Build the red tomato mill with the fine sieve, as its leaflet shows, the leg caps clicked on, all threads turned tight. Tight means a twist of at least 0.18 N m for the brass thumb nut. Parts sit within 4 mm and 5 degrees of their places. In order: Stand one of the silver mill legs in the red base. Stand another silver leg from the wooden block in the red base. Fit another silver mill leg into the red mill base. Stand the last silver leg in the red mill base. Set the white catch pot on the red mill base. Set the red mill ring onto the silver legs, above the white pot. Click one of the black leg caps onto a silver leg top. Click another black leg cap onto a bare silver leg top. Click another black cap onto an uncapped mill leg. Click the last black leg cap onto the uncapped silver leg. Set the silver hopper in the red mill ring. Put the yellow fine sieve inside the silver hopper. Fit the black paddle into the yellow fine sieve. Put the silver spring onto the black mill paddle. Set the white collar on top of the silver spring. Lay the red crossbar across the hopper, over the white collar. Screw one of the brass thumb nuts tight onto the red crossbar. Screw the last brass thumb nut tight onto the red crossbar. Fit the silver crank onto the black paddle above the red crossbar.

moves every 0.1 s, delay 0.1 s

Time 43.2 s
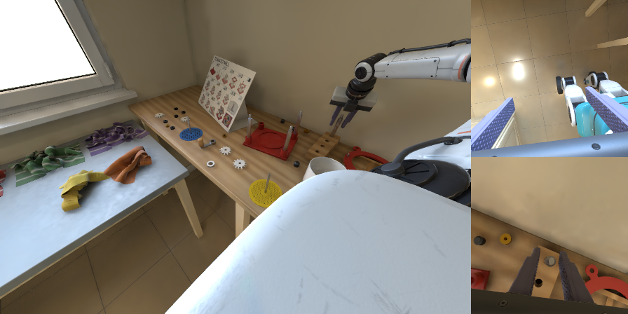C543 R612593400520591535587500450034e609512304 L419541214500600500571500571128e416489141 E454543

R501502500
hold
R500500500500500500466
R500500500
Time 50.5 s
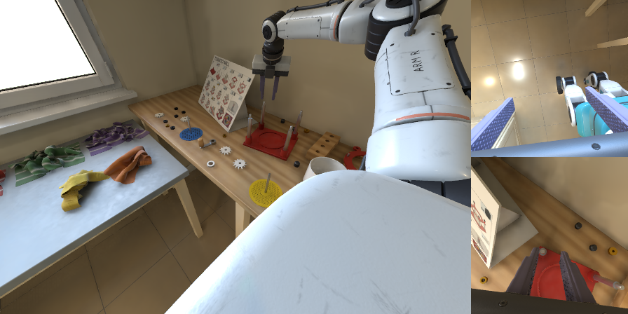C543 R539569419509593535597500475056e577503331 L419541214500600500571500571128e416489141 E454543

R521501455494497501500e547526484
R516502464495498501500
R514501469496498500500
R514500470496498500511
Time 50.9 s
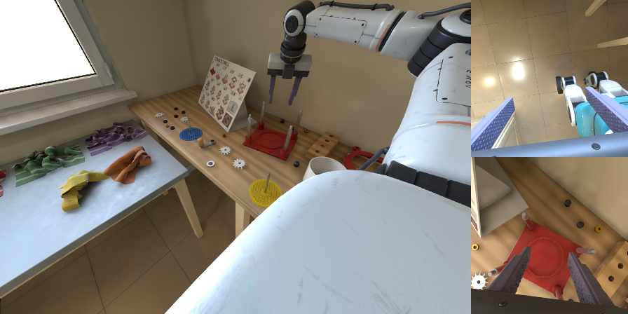C544 R548568400506596529598500479067e595516325 L419541214500600500571500571128e416489141 E454543

R513500472496498500500e517523492
R511501475497498500500e514505488
R510501476497498500500e514488482
R511500477497499500500e512478479
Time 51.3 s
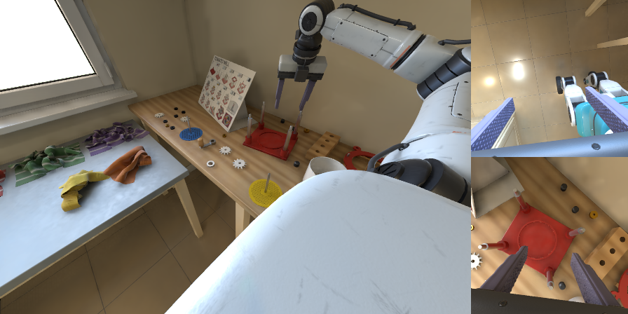C544 R553568389504597525599500483078e602519319 L419541214500600500571500571128e416489141 E454543

R513500475496499500510e512478476
R518499462495497500500
R524498449494496501510
R527498442494496501500
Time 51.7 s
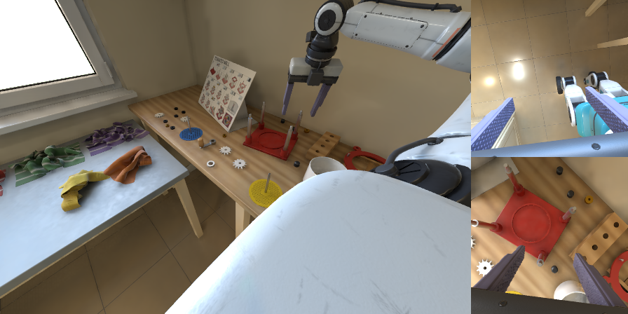C544 R560568374503598520599500487097e610510303 L419541214500600500571500571128e416489140 E454543

R527500441493496501514
R526506443492495500500
R525515447492495500511
R520527457492495500500
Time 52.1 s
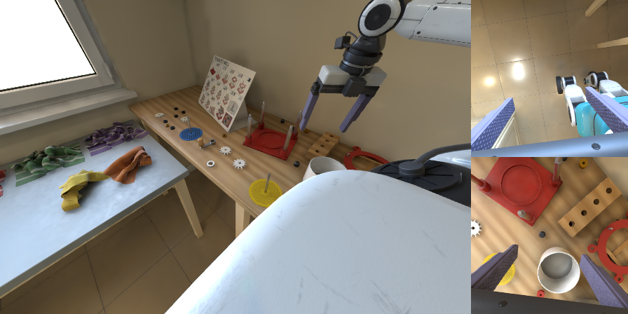C543 R571569349501599511600500493121e617508279 L419541214500600500571500571128e416489141 E454543

R513536470492495500505
R507536484494496500500
R503529494496497499500
R502516498
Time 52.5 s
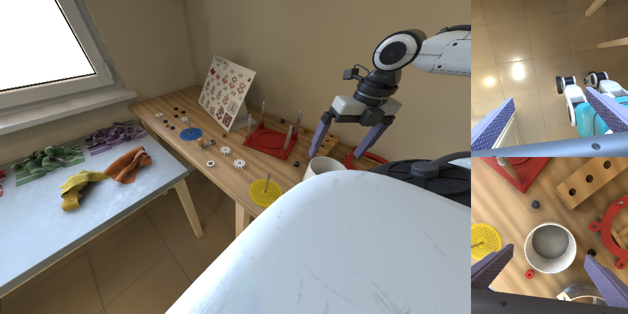C544 R576584337499600501600501500128e618510275 L419541214500600500571500571128e416489141 E454543

R501505499499500500500
R500500500
hold
hold
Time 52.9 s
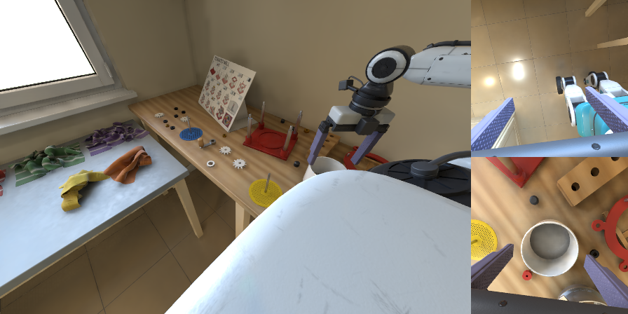C543 R576587337499600500600501500128e618510275 L419541214500600500571500571128e416489141 E454543

hold
R501513499
R501527499500500499500
R500532500
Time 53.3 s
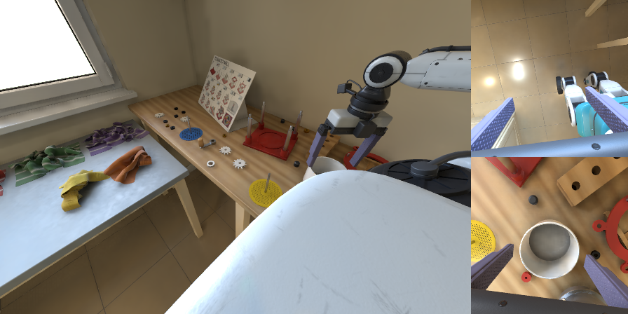C543 R576593337500600500600500500128e618511276 L419541214500600500571500571128e416489141 E454543

R500530500
R500523499
R500515499
R500507500
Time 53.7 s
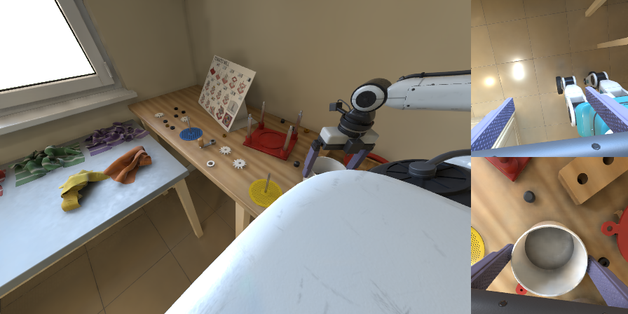C543 R576603337500600500600500500128e618512279 L419541214500600500571500571128e416489141 E454543

R500502500
hold
R500500500500500500494
hold
R500500500500500500494
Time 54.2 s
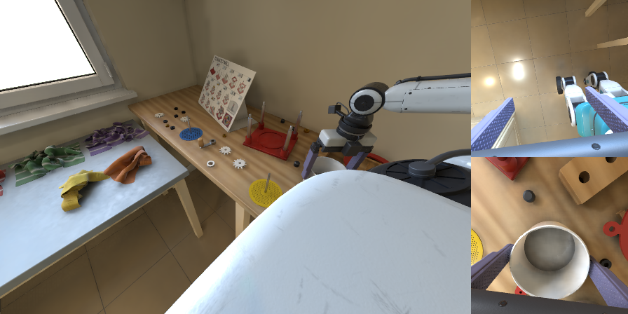C543 R576604337500600500600500500124e618512280 L419541214500600500571500571128e416489141 E454543

R500500500500500500494
hold
R500500500500500500494
hold
R500500500500500500494
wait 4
R500488500e502502495
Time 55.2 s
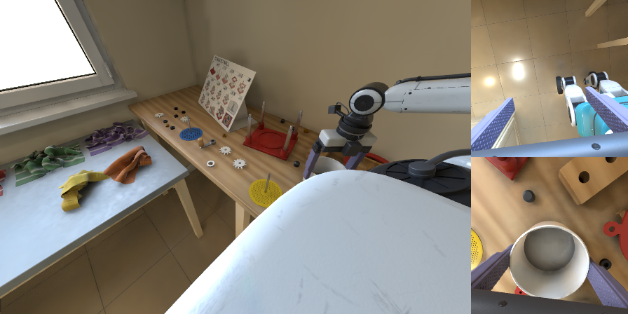C543 R576604337500600500600500500117e618512280 L419541214500600500571500571128e416489141 E454543

R500475500
R500463500500499500500
R500453501500498500500
R500445501500497500500
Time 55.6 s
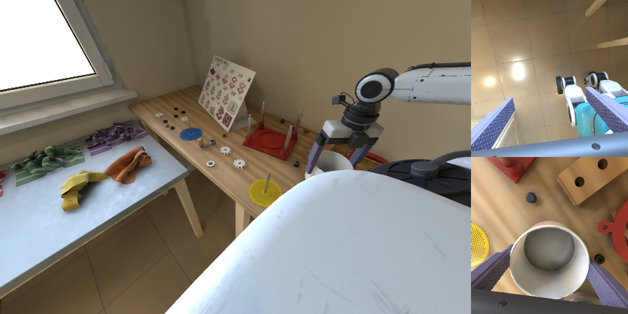C543 R576591337500600500600500501117e618510275 L419541214500600500571500571128e416489141 E454543

R499442501500497500500
R496441506500498500500
R492444515500497500500
R485454529500497500500
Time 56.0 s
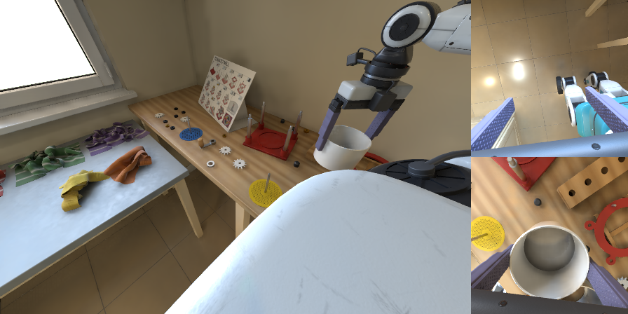C543 R575566339501600500600499506117e616506279 L419541214500600500571500571128e416489141 E454543

R478466540500497500500
R474481549501497500500
R472493552501497500500
R473499549501497500500
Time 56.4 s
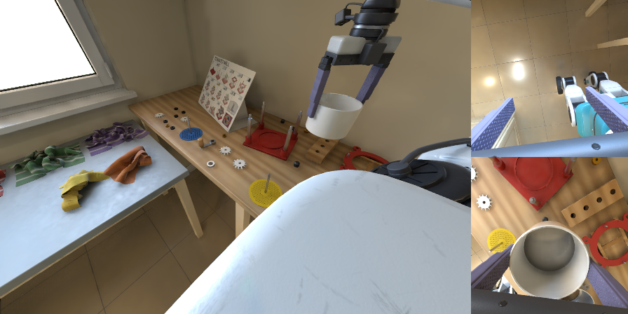C543 R566553357501600499599499511117e607503302 L419541214500600500571500571128e416489141 E454543

R476501546
R477501544502498501500
R478502542e467489528
R478504542501498500500e462482522
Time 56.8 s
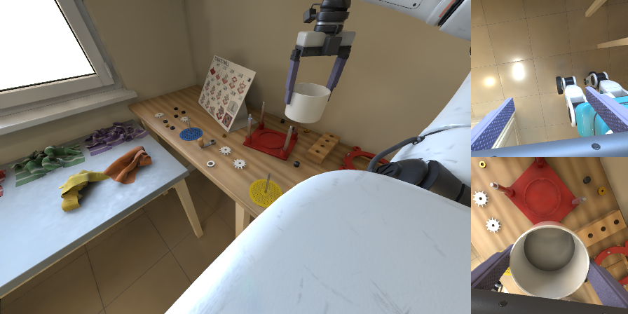C543 R555554377500600498599500514117e594502318 L419541214500600500571500571128e416489140 E454543

R476513544502497500500e458486524
R476526544502496500500
R481540535502496500500
R488550524502497500500
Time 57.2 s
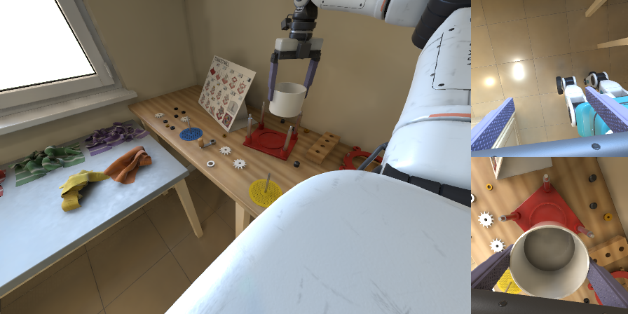C543 R546563395500600498598500518117e577501330 L419541214500600500571500571128e416489141 E454543

R494552512502497500500
R498548504
R499539501501498500500
R499530500500498500500
